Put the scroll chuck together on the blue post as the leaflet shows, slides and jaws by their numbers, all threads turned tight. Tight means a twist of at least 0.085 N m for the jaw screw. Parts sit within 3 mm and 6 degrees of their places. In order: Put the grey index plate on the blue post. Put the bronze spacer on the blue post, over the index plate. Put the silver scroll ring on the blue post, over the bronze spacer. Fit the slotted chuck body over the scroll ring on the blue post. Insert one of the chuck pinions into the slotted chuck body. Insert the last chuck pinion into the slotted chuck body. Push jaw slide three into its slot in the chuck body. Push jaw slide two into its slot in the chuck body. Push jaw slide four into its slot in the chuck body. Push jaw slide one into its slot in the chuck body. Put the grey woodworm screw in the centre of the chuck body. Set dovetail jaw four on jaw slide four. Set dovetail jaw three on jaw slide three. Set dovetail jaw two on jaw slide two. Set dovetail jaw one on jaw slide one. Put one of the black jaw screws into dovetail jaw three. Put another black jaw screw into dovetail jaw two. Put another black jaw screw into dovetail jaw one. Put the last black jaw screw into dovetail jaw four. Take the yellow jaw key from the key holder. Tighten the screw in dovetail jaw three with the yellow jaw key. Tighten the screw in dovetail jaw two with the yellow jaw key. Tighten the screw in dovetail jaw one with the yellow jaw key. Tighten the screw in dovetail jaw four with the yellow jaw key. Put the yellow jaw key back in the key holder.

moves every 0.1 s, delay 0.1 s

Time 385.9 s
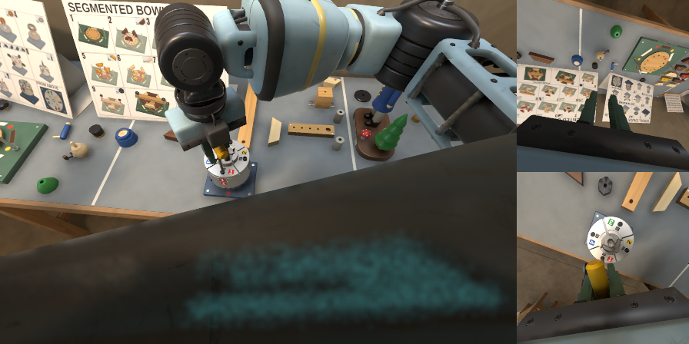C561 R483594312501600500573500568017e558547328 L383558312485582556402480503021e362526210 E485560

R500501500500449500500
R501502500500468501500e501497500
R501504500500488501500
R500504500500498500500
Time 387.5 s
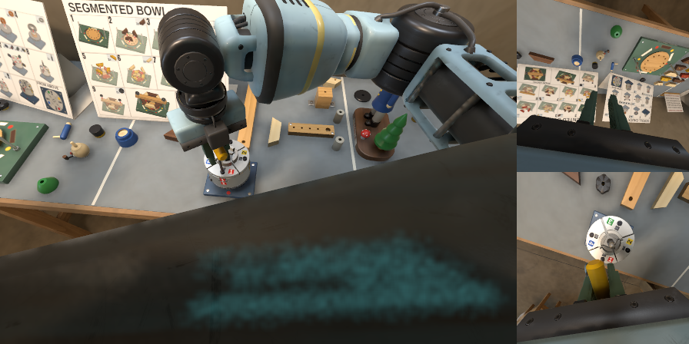C560 R483595312500600499596500529017e558549328 L383558312485582556402480503021e362526210 E485560

R500501501501555499500
R500501501501556499500
R501501500501556500500
R501501500501555500500e501501500
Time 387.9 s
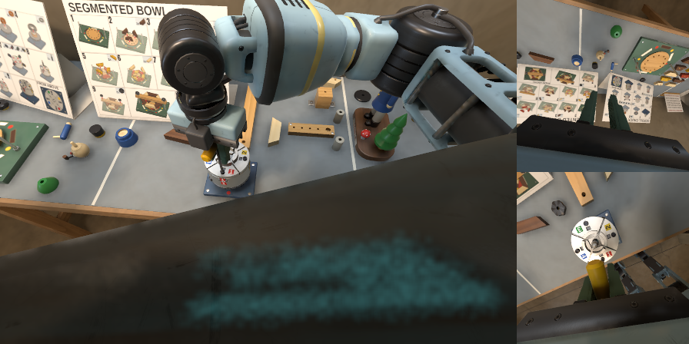C560 R483596312501600499587499450017e558550327 L383558312485581556402480503021e362526210 E485560

R501501501500555500500
R500501501500555499500
R500501501500555499500
R499501500501555499500
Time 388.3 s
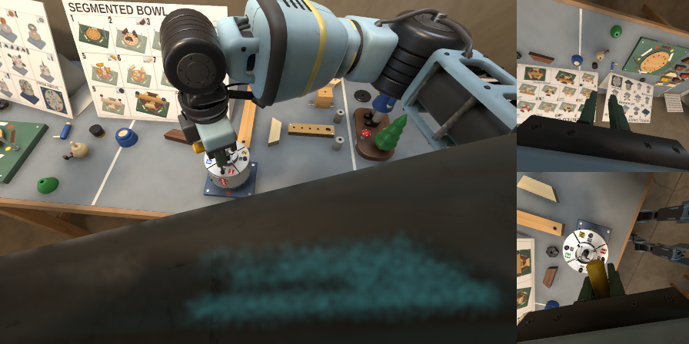C560 R484596312501600499523499403017e558551327 L383558312485582556402480503021e362526210 E485560

R500501500501555500500e500501500
R500500500501555500500
R500500501500555500500
R500500501500555500500
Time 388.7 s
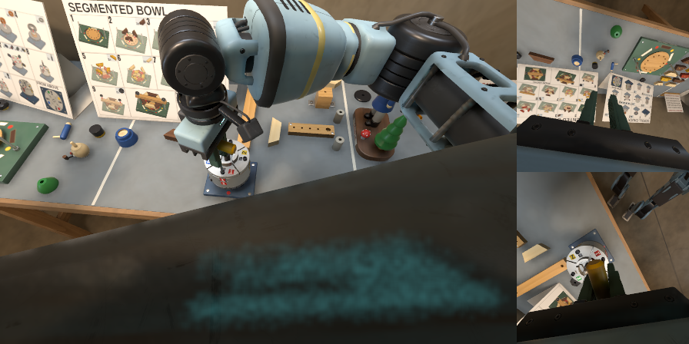C560 R484595311501600499444500417017e558552327 L383558312485582556402480503021e362526210 E485560

R499500501501555500500
R499500500501554499500e500490501
R499500500501555500500e501486502
R499500501501555500500
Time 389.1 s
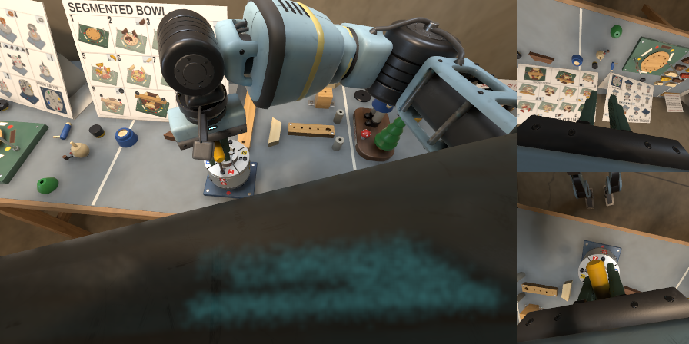C561 R483596312501600499401501484017e557550327 L383558312485581556402480503021e362526210 E485560

R499500501500552500500
R500500500500489500500
hold
hold
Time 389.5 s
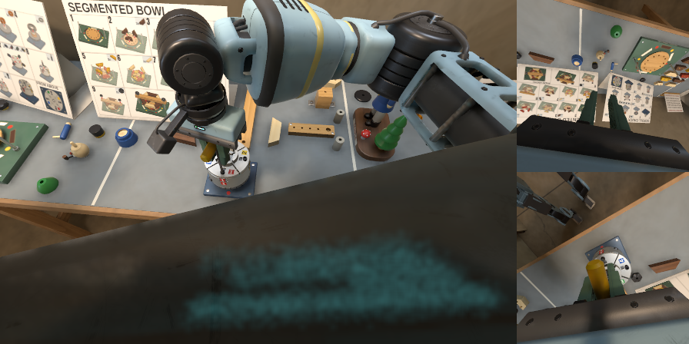C561 R483595311501600499401501512017e557551327 L383558312485582556402480503021e362526209 E485560

hold
hold
R500500500500507500500
R500500500500514500500
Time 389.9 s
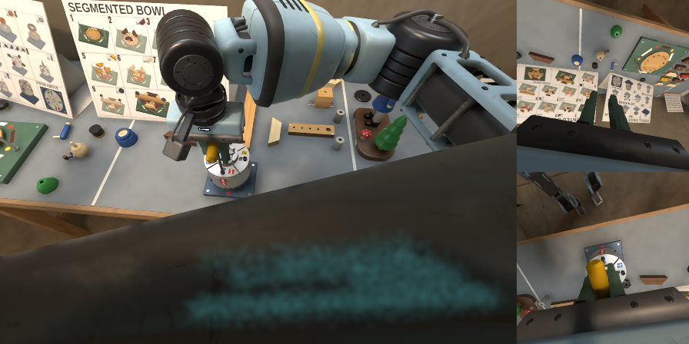C561 R483595311501600499400501506017e557551327 L383558312485581556402480503021e362526210 E485560

R500500500500516500500
R500500500500516500500e500498500
R500500500500516500500
R500500501500517500500
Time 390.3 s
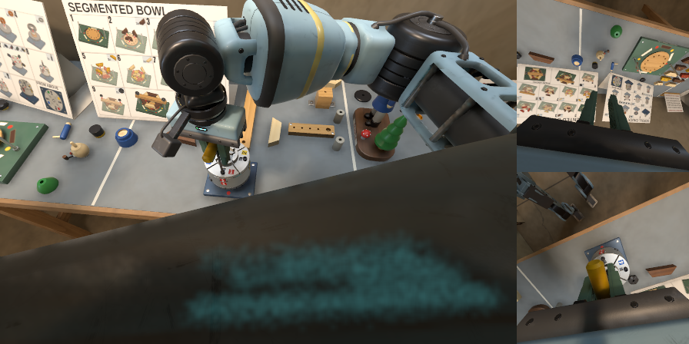C561 R483595311501600499405501530017e557551327 L383558312485581556402480503021e362526209 E485560

R500500501500517500500
R500500500500499500500
hold
hold
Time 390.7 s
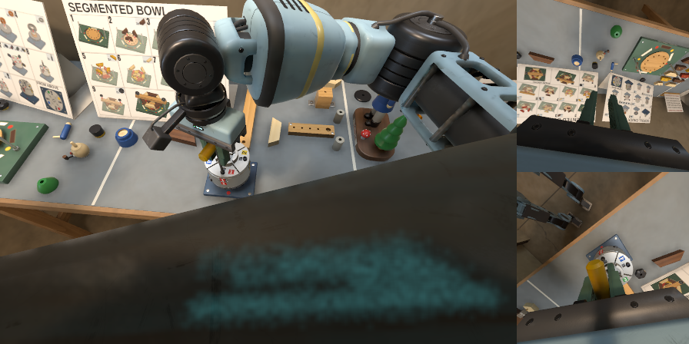C561 R483596311501600499408501538017e557551327 L383558312485582556402480503021e362526210 E485560

hold
hold
R500495500500496500500
R500490500500490500500
R499488501500480500500
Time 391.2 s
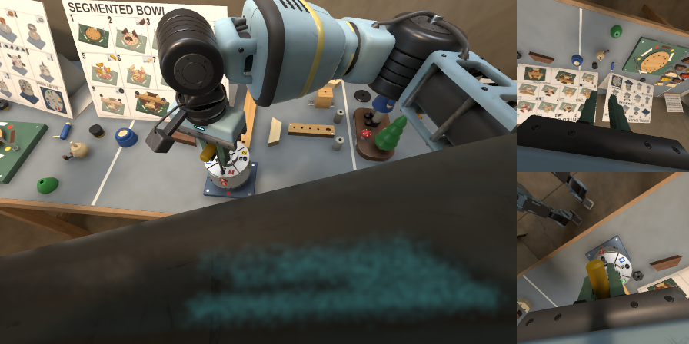C561 R483594311501600499406501534017e557550327 L383558312485582556402480503021e362526210 E485560

R498489502500471500500
R497493504500461500500
R497498505501453500500
R497501505501450500500e498495500
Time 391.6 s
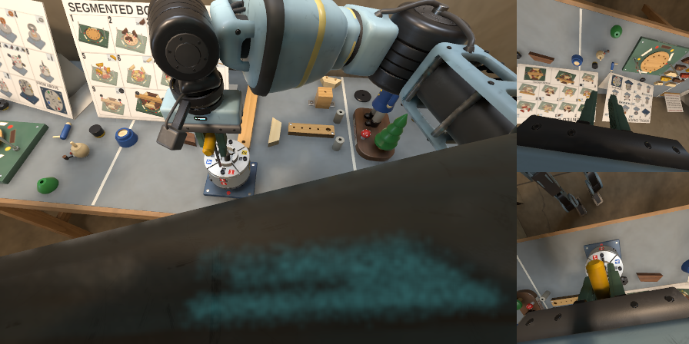C561 R482590313501600499401501486017e556548327 L383558312485581556402480503021e362526210 E485560

R496500505500449500500e498494500
R496499505500449500500
R496500505500449500500
R496500505501449500500
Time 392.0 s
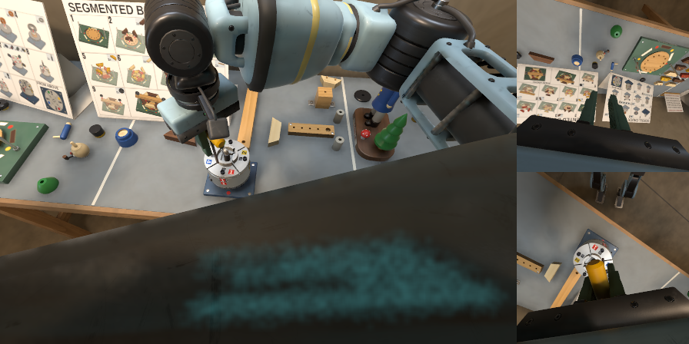C561 R481591315501600500438501421017e555547327 L383558312485582556402480503021e362526210 E485560

R496500505501449500500
R496500505500449500500
R497500505500449500500e499496500
R497500505500449500500e499495500
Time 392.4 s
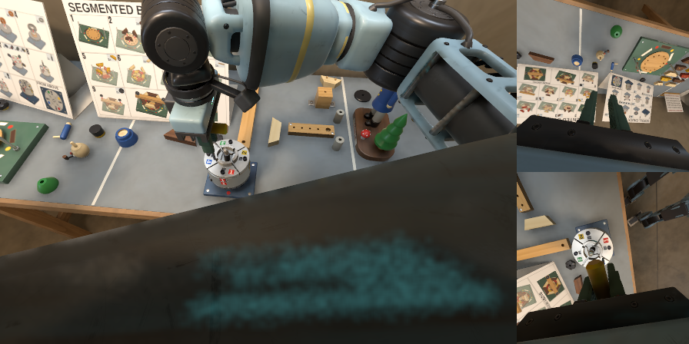C561 R479591317500600501510501401017e554546327 L383558312485582556402480503021e362526210 E485560

R496500505500449500500e498497500
R496500504500449500500e497499500
R496499505500449500500e498498500
R496499505500449500500e497498500
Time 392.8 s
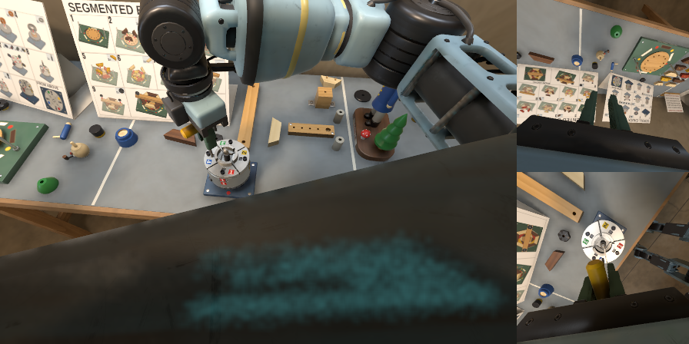C561 R478591319500600500576501435017e553545327 L383558312485582556402480503021e362526210 E485560

R497500505500449500500e497498500
R497500505500449500500
R496499505500449500500
R497500505500450500500
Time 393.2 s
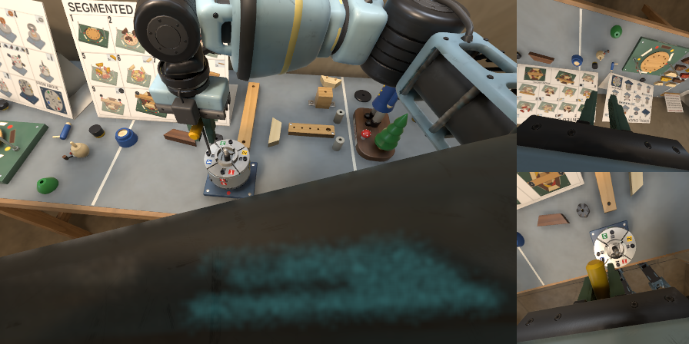C561 R476590321500600500600500506017e552544327 L383558312485582556402480503021e362526209 E485560

R497500504501452500500
R497500503501459500500
R498500503500467500500e497496499
R499500502500476500500
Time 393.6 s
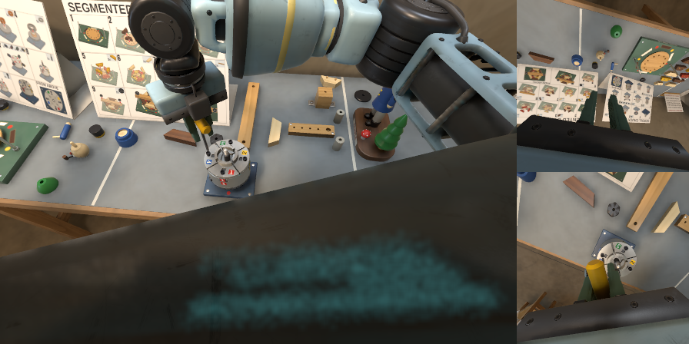C561 R475591323500600500575500566017e551544327 L383558312485582556402480503021e362526209 E485560

R499499502500485500500
R499501500500493500500
R500500500
R500500500500499500500
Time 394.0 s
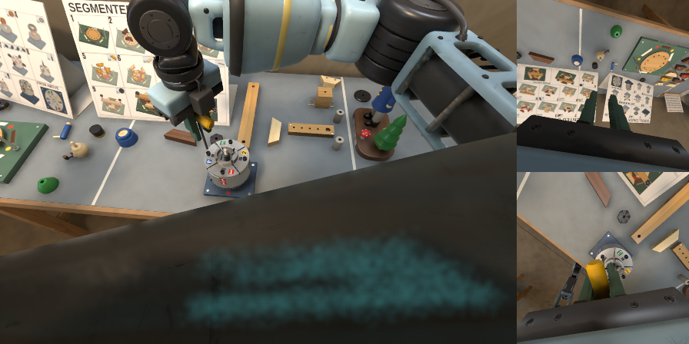C561 R474591324500600500561500579017e551544327 L383558312485582556402480503021e362526210 E485560

hold
hold
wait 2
R500504500500502500500
R500508499500503500500
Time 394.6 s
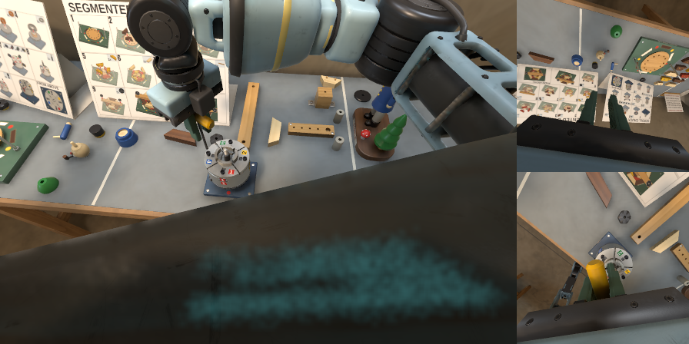C561 R474591324500600500561500579017e550544327 L383558312485582556402480503021e362526210 E485560

R500508499
R500505500
R500504500
R500504500
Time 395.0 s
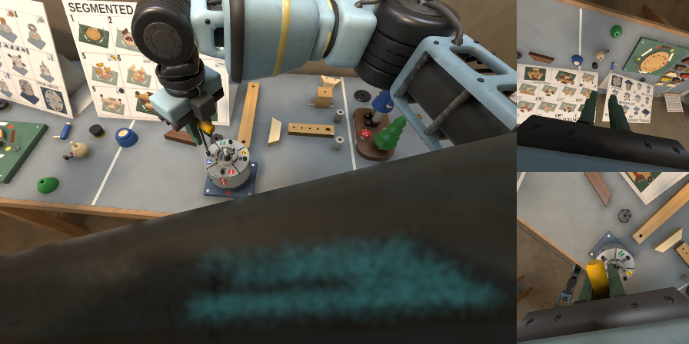C561 R474594323500600500563500578017e551546327 L383558312485582556402480503021e362526210 E485560

R501503500
hold
hold
hold
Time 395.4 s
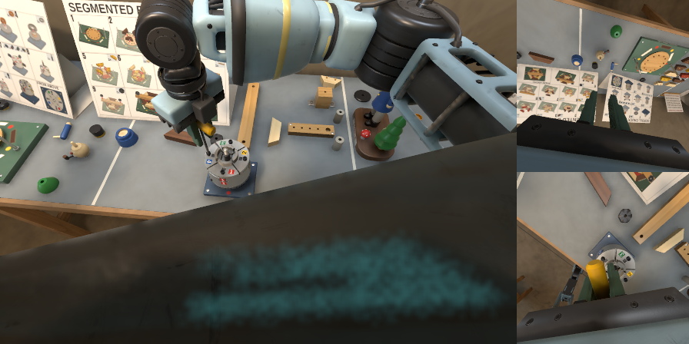C561 R474595324500600500563500578017e551546327 L383558312485581556402480503021e362526210 E485560

R500501500500522499500
R500501500500543499500
R500501500500551500500e499500500
R500501500500552500500
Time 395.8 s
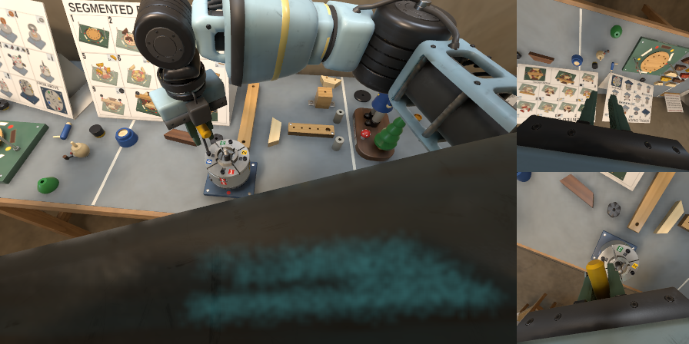C561 R474595324500600500592500538017e551546327 L383558312485582556402480503021e362526210 E485560

R501501500500552500500
R501501500500552500500
R500500500500552499500
R500500500500552499500e499500500
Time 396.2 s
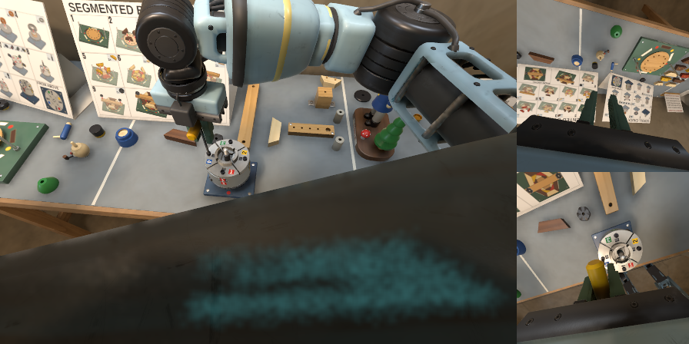C561 R474595324500600500593500462017e551548327 L383558312485582556402480503021e362526210 E485560

R501500500500552500500
R501500500500552500500
R501500500500551500500
R501500499500551500500e499501500
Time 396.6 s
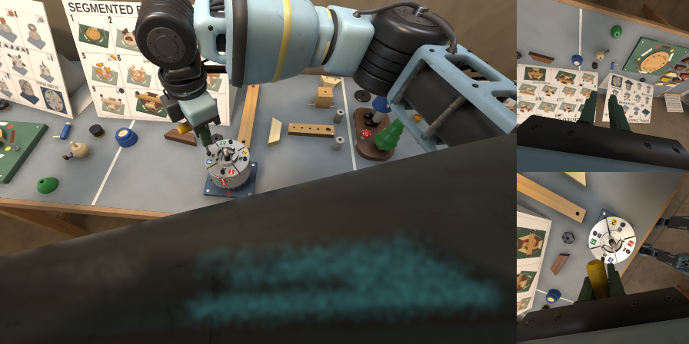C561 R475595323500600500540500408017e551549327 L383558312485582556402480503021e362526210 E485560

R501500500499552500500
R500500500499552499500
R500500499500552499500
R500500499500552499500e499501500
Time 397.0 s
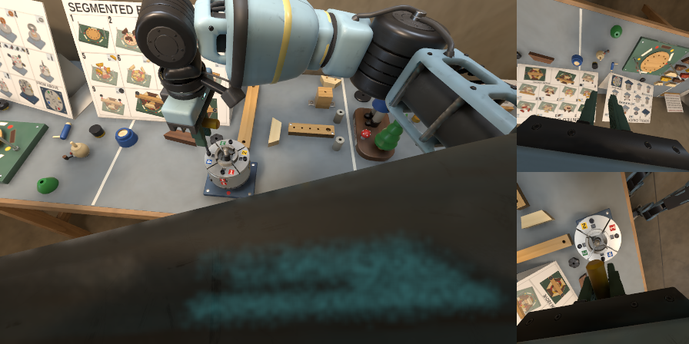C561 R475595323501600500464500407017e550550326 L383558312485582556402480503021e362526209 E485560

R500500500500552500500
R500500500500552500500
R500500500500551500500
R500500499500551500500
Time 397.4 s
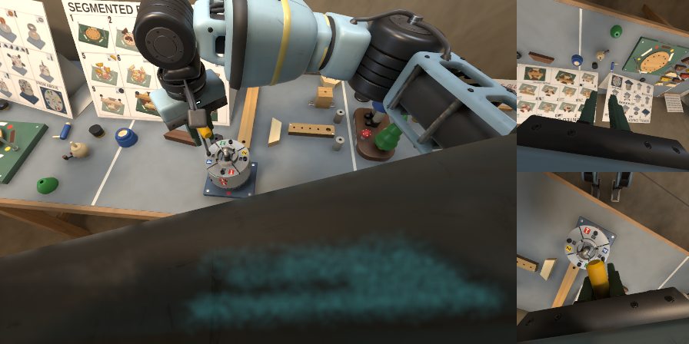C561 R475595323500600500409500459017e550551326 L383558312485582556402480503021e362526209 E485560

R500500499500552500500e500502499
R500500500500552500500
R500500500500552500500
R500500500500552500500e501493501
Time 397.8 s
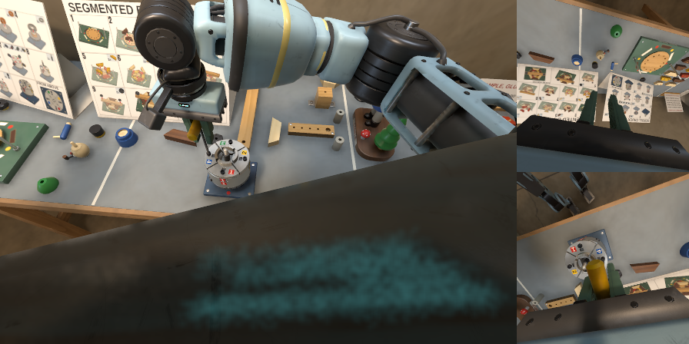C561 R474595323500600500406500535017e550553326 L383558312485581556402480503021e362526210 E485560

R500500499500551500500e501489502
R500499500500548500500
R500497500500530500500
R499494500500507500500
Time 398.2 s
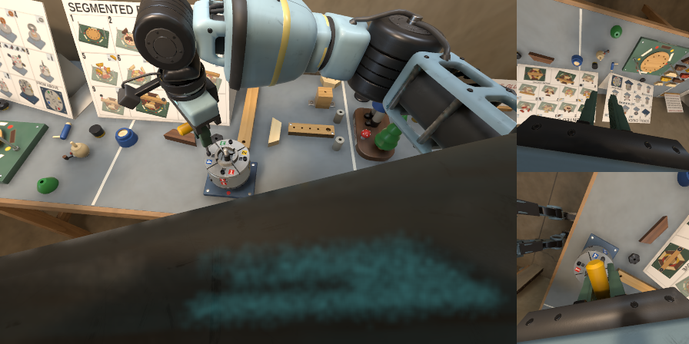C561 R474594323500600500446500584017e550551326 L383558312485582556402480503021e362526210 E485560

R499495500500479500500
R500498500500457500500
R501500500499448500500e501494501
R501500500500446500500
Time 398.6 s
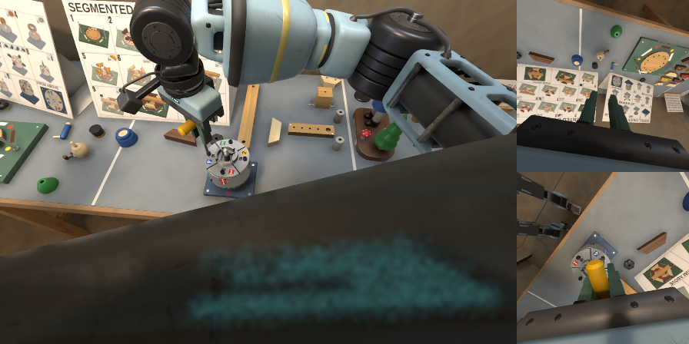C561 R474593323501600500411501546017e550549326 L383558312485582556402480503021e362526210 E485560

R500500500500445500500
R500500500500445500500
R500500500500446500500
R501500500500446500500e501495501
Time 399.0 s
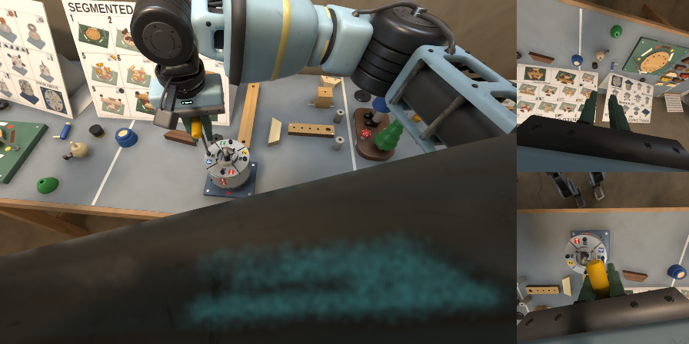C561 R474593323500600500406500467017e550548326 L383558312485582556402480503021e362526210 E485560

R501500500500445500500
R500500501500445500500
R499499500500445500500
R499499500500445500500e500495500
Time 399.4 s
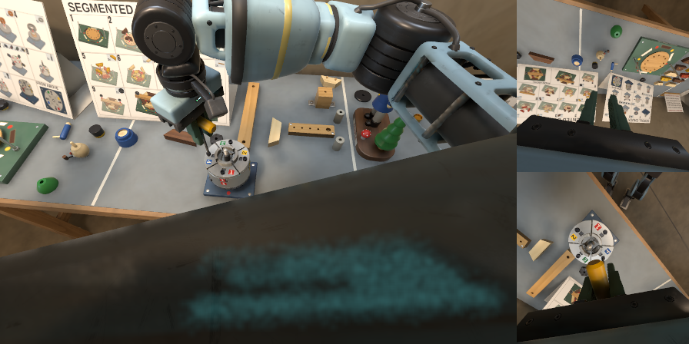C561 R475593323500600500460500408017e551547327 L383558312485582556402480503021e362526209 E485560

R500500500500445500500
R500500501500446500500
R501501500500446500500
R500500500500445500500
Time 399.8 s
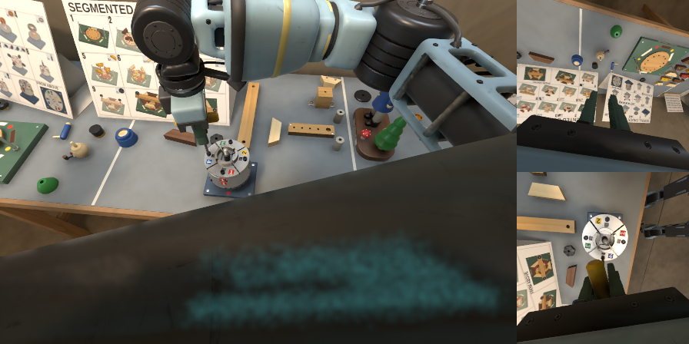C561 R475593323500600500549500413017e551546327 L383558312485582556402480503021e362526209 E485560

R500500500500445500500e500496500
R499500500500445500500
R499499501500445500500
R499500500500445500500
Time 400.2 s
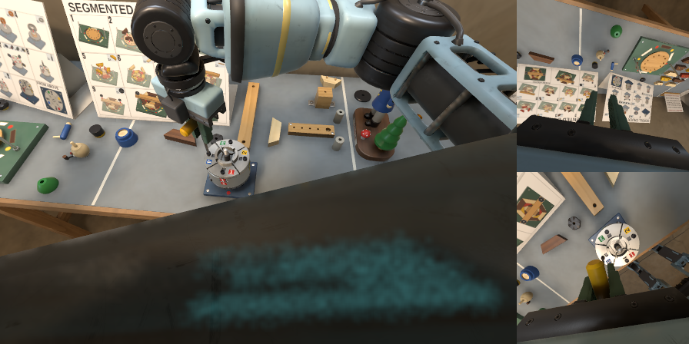C561 R474593323501600500594499467017e550545327 L383558312485581556402480503021e362526210 E485560

R500500500500445500500e500497500
R500500500500445500500
R500499500500446501500
R500500500500446501500
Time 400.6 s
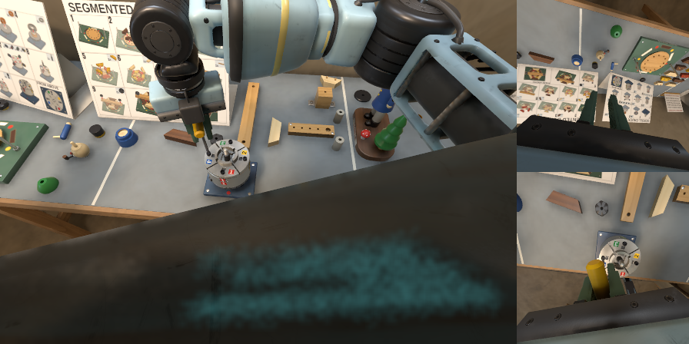C561 R474593323500600500583500555017e550545327 L383558312485582556402480503021e362526210 E485560

R500500500500445500500e500497500
R500500500500449500500
R499502500500468500500
R500504500
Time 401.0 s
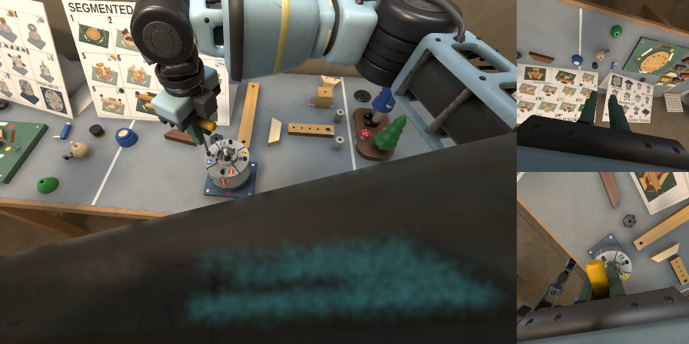C561 R474594324500600500540500592017e550544327 L383558312485582556402480503021e362526210 E485560

R501504500500498500500
R501503500
hold
R500501500
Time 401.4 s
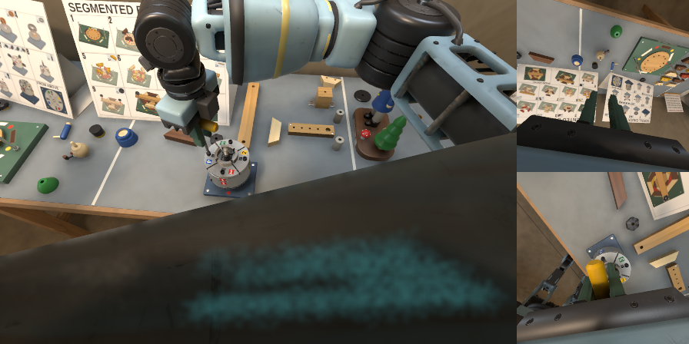C561 R474595323500600500538500593017e551545327 L383558312485582556402480503021e362526210 E485560

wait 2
R500501500500523500500
R500501500500545500500
R500501500500554500500e500500500
R501501500500555500500
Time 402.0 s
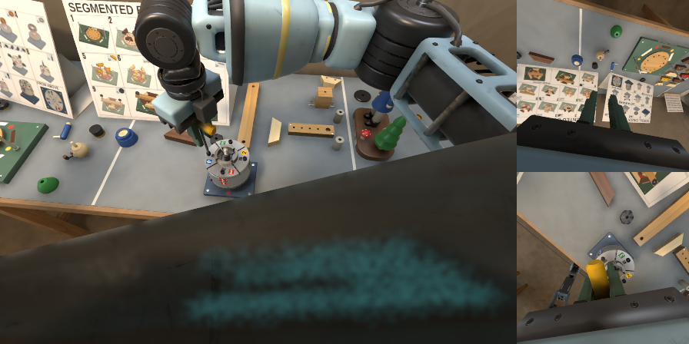C561 R474595324500600500573500569017e551546327 L383558312485582556402480503021e362526210 E485560

R501501500500555500500
R500501500500555499500
R500500500500555499500e498500500
R501500500500554500500
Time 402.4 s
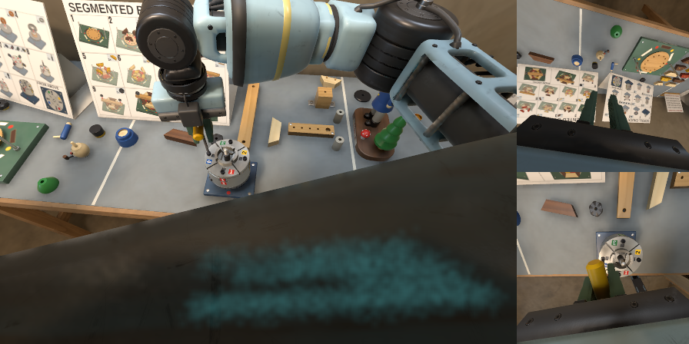C561 R474595324500600500600500493017e551546327 L383558312485582556402480503021e362526210 E485560

R501500500500554500500
R501500500500555500500e500501500
R500500500500555499500
R501500500499555500500
